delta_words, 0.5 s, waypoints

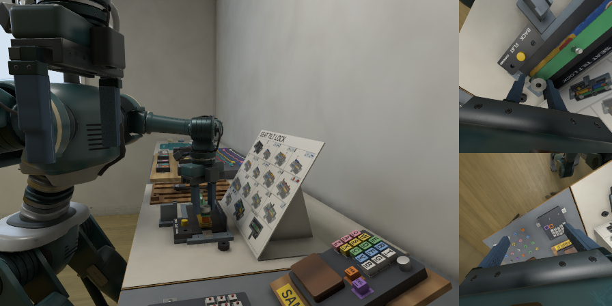R -157 34 304, 0 100 0, 9 0 100, 110. L -66 256 736, 1 100 -1, 71 0 70, 41. Base. Camera 332, 0 15 99, 100 -1 0

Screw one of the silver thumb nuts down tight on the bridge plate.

R right 0 L left 2 near 31 tipaway 0 close 1
